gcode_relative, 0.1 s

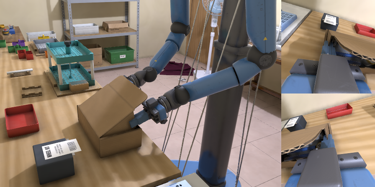R 450 -129 109, 95 2 -30, 1 -100 -4, 3. L 441 131 109, 95 5 -30, 6 -100 5, 3. Base. Camera 787 903 617, -40 -82 -42, -90 43 2

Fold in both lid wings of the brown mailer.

T1 G91 G1 X0.0 Y0.0 Z0.0 A0.0 B0.0 C0.0 S29.6
T2 G91 G1 X0.0 Y0.0 Z0.0 A0.0 B0.0 C0.0 S29.6
